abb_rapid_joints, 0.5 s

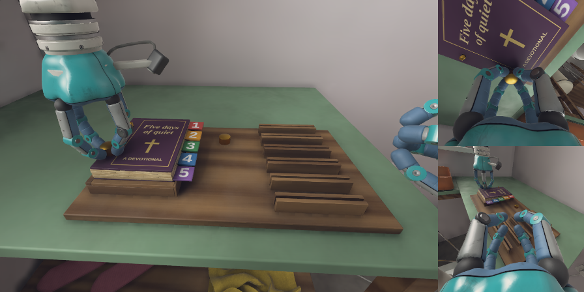R joints 22 69 -53 132 53 2 128, 364 -125 129, 43 89 -14, 68 -42 -59, 20, tips 0 -17 123, 17 0 123, 0 16 123, -17 0 123. L joints 81 63 -88 122 -96 72 -25, 380 223 66, 0 0 -100, -19 -98 0, 15, tips 0 14 123, 14 0 123, 0 -14 122, -14 0 123. Torso joints 402. Base. Head 12 34. Camera 165 18 232, 82 17 -55, 20 -98 0
T_ROB_R: MoveAbsJ [22.3,69.1,-53.0,132.0,53.0,1.5,127.6], vmax, fine, tool0;
T_ROB_R: g_MoveTo 19.8;
T_ROB_R: Set_thumb [0.0,-16.8,123.0];
T_ROB_R: Set_index [16.6,0.0,123.1];
T_ROB_R: Set_middle [0.0,16.4,122.9];
T_ROB_R: Set_ring [-16.8,0.0,122.8];
T_ROB_L: MoveAbsJ [80.8,62.9,-87.8,122.0,-95.9,72.3,-24.8], vmax, fine, tool0;
T_ROB_L: g_MoveTo 14.7;
T_ROB_L: Set_thumb [0.0,13.9,122.6];
T_ROB_L: Set_index [13.6,0.0,122.8];
T_ROB_L: Set_middle [0.0,-14.3,122.0];
T_ROB_L: Set_ring [-14.5,0.0,122.9];
Set_torso [401.6];
Set_base [0.0,0.0,0.0];
Set_head [11.5,33.6];

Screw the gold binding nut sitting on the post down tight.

T_ROB_R: MoveAbsJ [22.3,69.0,-53.1,131.9,52.9,1.6,127.5], vmax, fine, tool0;
T_ROB_R: g_MoveTo 20.0;
T_ROB_R: Set_thumb [0.0,-17.6,122.6];
T_ROB_R: Set_index [16.3,0.0,123.0];
T_ROB_R: Set_middle [0.0,16.5,122.9];
T_ROB_R: Set_ring [-17.2,0.0,123.1];
T_ROB_L: MoveAbsJ [82.6,63.1,-90.1,122.0,-95.2,70.7,-91.8], vmax, fine, tool0;
T_ROB_L: g_MoveTo 0.1;
T_ROB_L: Set_thumb [0.0,-8.9,106.9];
T_ROB_L: Set_index [-18.5,-1.0,97.8];
T_ROB_L: Set_middle [0.0,15.8,100.0];
T_ROB_L: Set_ring [18.2,-1.0,97.1];
